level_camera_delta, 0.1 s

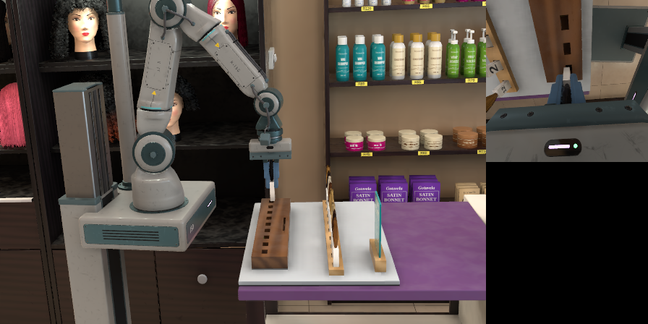R 54 535 1668, 0 100 -1, -100 0 9, 11. Base. Camera 632, -1 27 96, 100 5 0

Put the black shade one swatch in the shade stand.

R498498499500500500489 B500500500
